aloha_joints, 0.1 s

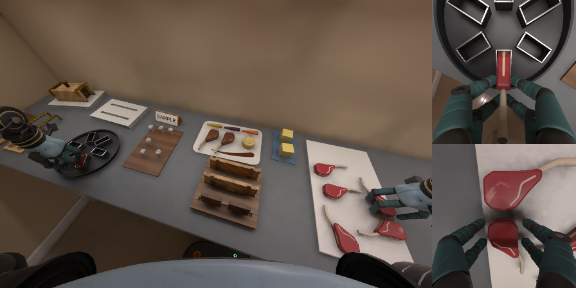R joints 98 119 -108 110 83 -82 -81, 258 -555 31, 0 0 -100, 29 96 0, 59, tips 19 -38 131, 19 38 131, -19 38 131, -19 -38 131. L joints 50 93 -57 94 -89 80 -76, 399 534 69, 4 1 -100, 23 -97 0, 16, tips 19 15 130, 19 -17 130, -19 -6 130, -19 5 130. Torso joints 716. Base. Head 0 52. Camera 127 0 530, 62 0 -78, 0 -100 0
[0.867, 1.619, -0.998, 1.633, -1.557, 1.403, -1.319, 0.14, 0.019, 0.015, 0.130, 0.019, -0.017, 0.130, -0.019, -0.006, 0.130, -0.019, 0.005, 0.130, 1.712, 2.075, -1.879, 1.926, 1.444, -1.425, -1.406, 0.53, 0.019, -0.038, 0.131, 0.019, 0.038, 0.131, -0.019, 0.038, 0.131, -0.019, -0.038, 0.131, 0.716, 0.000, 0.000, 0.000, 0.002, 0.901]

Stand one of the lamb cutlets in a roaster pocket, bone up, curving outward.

[0.867, 1.617, -0.998, 1.631, -1.557, 1.403, -1.321, 0.01, 0.019, 0.011, 0.129, 0.019, -0.009, 0.128, -0.019, 0.002, 0.127, -0.019, -0.003, 0.127, 1.712, 2.074, -1.879, 1.926, 1.444, -1.425, -1.406, 0.45, 0.019, -0.033, 0.131, 0.019, 0.033, 0.131, -0.019, 0.033, 0.131, -0.019, -0.033, 0.131, 0.716, 0.000, 0.000, 0.000, 0.005, 0.902]
